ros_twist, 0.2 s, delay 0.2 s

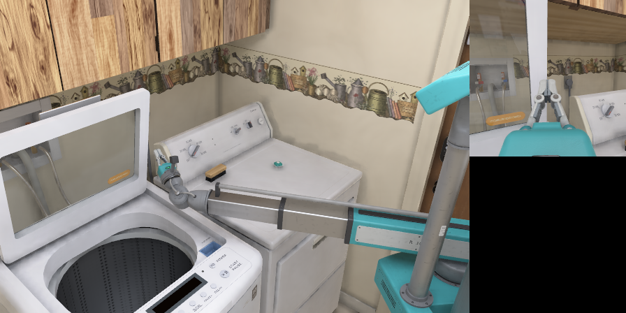R 502 911 1200, 79 40 47, 45 -89 1, 0. Camera -877 788 1935, 87 -10 -48, -10 -99 1

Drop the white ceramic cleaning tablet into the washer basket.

twist: {linear: {x: 0.065, y: -0.213, z: -0.074}, angular: {x: -0.20, y: 0.35, z: -0.25}}
gripper: {position: 0.045}
